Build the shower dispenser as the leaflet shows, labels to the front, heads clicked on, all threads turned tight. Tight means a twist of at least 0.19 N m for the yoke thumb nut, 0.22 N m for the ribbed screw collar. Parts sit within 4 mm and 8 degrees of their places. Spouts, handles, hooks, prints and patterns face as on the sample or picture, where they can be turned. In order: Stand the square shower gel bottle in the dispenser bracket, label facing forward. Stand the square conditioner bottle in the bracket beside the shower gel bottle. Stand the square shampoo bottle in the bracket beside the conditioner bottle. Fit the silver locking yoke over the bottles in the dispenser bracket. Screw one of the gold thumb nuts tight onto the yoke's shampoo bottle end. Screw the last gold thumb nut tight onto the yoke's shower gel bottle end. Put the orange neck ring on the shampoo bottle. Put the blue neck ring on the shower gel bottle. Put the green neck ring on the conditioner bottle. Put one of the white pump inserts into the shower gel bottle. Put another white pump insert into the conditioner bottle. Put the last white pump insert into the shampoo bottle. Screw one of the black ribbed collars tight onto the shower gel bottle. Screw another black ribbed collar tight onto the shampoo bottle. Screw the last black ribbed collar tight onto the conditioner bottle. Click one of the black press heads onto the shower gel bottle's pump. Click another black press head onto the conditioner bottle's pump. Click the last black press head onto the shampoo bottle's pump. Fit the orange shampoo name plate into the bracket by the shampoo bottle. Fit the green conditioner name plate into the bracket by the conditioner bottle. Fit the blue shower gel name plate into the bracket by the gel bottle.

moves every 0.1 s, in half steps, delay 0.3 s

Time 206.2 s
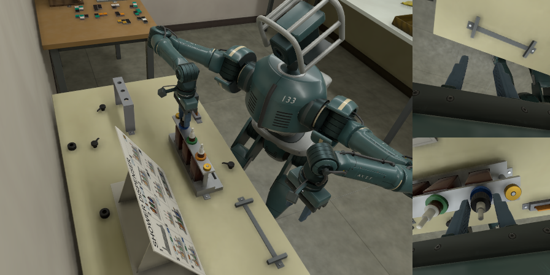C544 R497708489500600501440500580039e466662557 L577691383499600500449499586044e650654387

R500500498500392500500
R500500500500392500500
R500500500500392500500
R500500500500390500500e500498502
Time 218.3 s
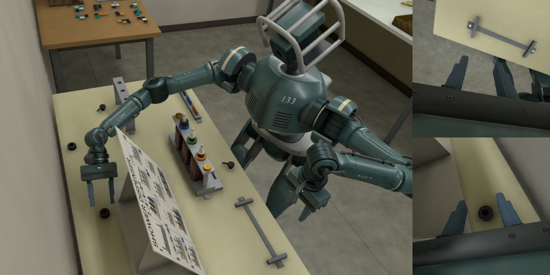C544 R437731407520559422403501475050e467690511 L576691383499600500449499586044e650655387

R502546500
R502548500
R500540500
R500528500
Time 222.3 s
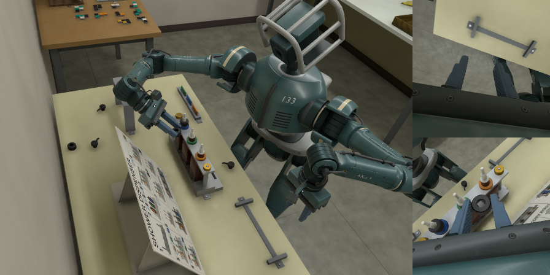C544 R498692456579559485481501402032e462678536 L577691383499600500449499586044e650655387

R536530487
R511532495
R500522500500500500500
hold
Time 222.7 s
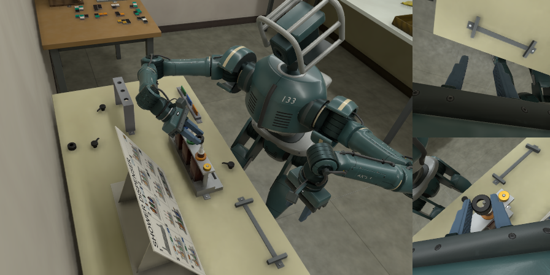C544 R514694451580559486481501402032e462680531 L577691383499600500449499586044e650655387

hold
hold
R498502499
R498506499500500502500
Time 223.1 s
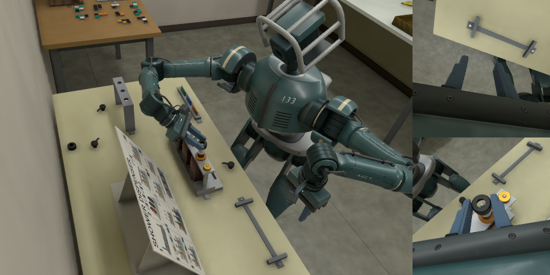C544 R514698451580559485481501402032e462681532 L577691383499600500449499586044e650655387

R500510500
R502510500
R500510500
R500512500e500498506
R500512500
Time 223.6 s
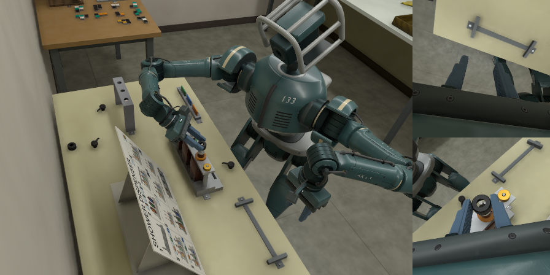C544 R514699450579560486481501402032e462681531 L577691383499600500449499586044e650655387

R500510500
R500512500
R500512500
R500510500
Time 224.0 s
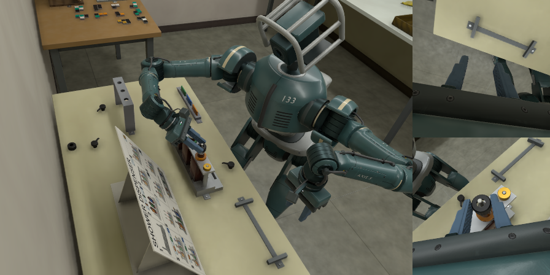C544 R514702450579559486481501402032e462681532 L577691383499600500449499586044e650654387

R500510500
R500512500
R498512500
R498508500
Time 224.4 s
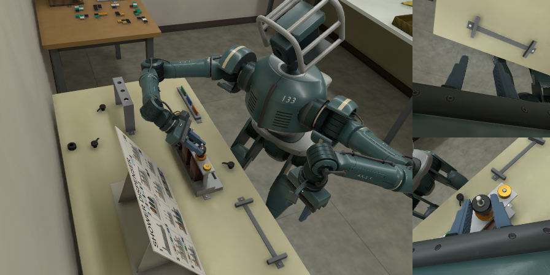C544 R514704450579559486481501402032e462682532 L577691383499600500449499586044e650654387

R500504500
hold
hold
R500500500500500500510
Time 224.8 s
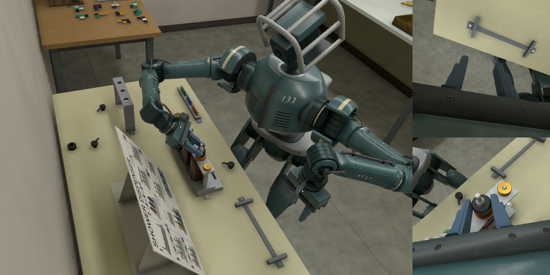C544 R514706450579559486481501402032e462683532 L577691383499600500449499586044e650654387

hold
hold
hold
R500500500500498502500
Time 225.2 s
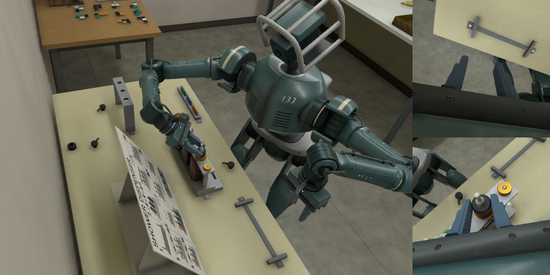C544 R514706450579559486481501402038e462683532 L577691383499600500449499586044e650654387

R500500500501494512500
R498502500502488524500
R498502500504484532500
R498502500504482532500
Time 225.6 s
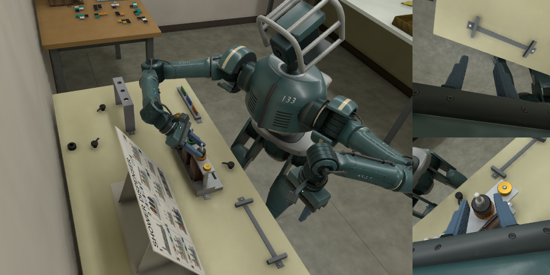C544 R514706450577562487483501401042e462682531 L576691383499600500449499586044e650654387

R500502498504484530500
R500502498502484531500
R498502500500484531500
R499502502500484531500
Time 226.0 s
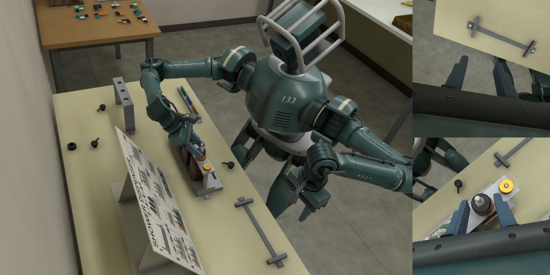C544 R514707450564577497494500400042e463677524 L577691383499600500449499586044e650654387

R498502500498482532500
R500502500498482532500
R500502500497484530500
R498502500495484530500
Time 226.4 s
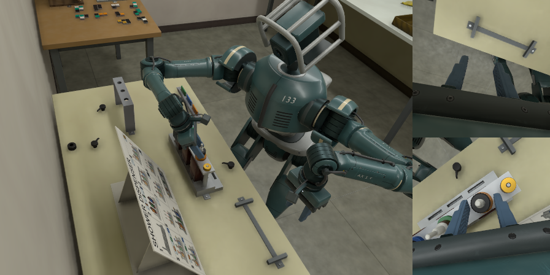C544 R513707451545589503506500400042e464671517 L576691383499600500449499586044e650654387

R498504500495484530500e508470482
R500502500493484531500
R498502500491484531500
R498502500493484529500
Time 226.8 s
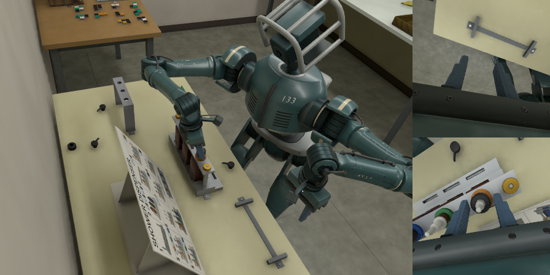C544 R513708451520598505520500402042e465666512 L576691383499600500449499586044e650654387

R498502500496490517500
hold
R500500500
hold
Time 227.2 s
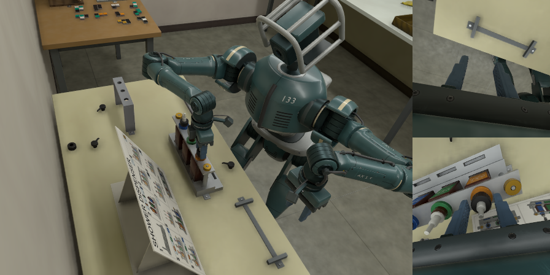C544 R513708451501600501530501405042e467662509 L577691383499600500449499586044e650655387

R502500500500500500460
R500500500500500500460
R500500500500500500460
hold
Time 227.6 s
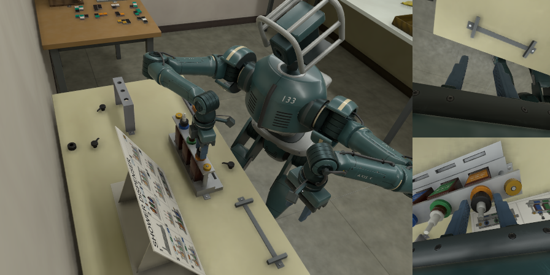C544 R513708451500600501531501405035e467662509 L576691383499600500449499586044e650655387

R500500500500508500500
R500500500500544500500
R500500500500586500500
R500500500500606500500
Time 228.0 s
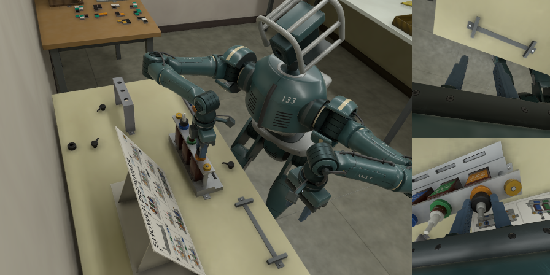C544 R513708451500600501525500403031e467662509 L577691383499600500449499586044e650655387

R500500500500610500500
R500500500500610500500e503480503
R500500500500610500500
R500500500500608500500
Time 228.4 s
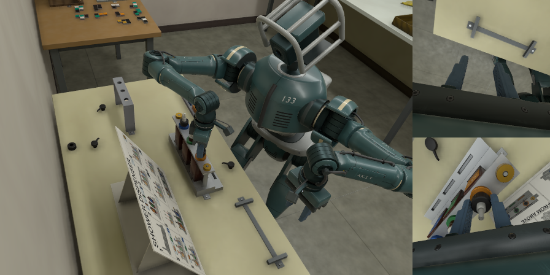C544 R513708451501600501459501409031e467660510 L577691383499600500449499586044e650655387

R498500500500608500500
R500500500500610502500
R500500500500610502500
R500500500499610502500e503482503
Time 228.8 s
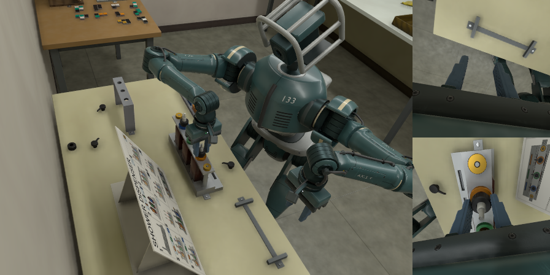C544 R513708451501600501403501476031e467657511 L577691383499600500449499586044e650655387

R498500500498610500500
R498500499500610500500
R500500498500610500500e506478500
R500500498500610502500
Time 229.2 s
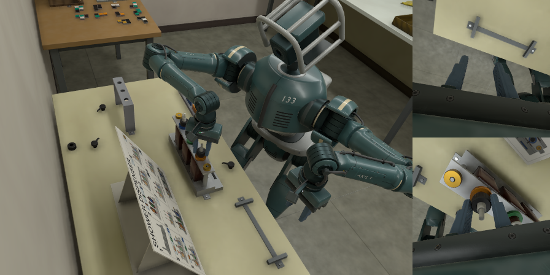C544 R513709451501600500411500545031e468654511 L577691383499600500449499586044e650654387

R500500500500608502500
R500500500500608500500
R500500500498610500500
R498500500500612502500
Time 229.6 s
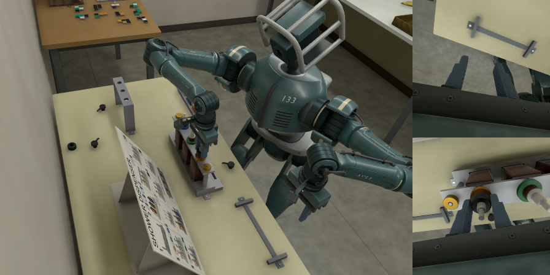C544 R513709451501600501471499596031e469650511 L577691383499600500449499586044e650654387

R500500500500604502500e509476502
R500500500500564500500
hold
hold
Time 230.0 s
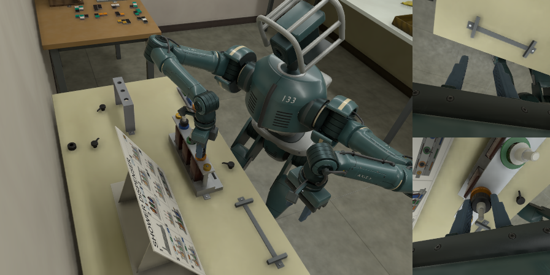C544 R513709451500600501549499587031e470646512 L577691383499600500449499586044e650654387

hold
R500500500500500502510
R500500500500500502508
hold
hold
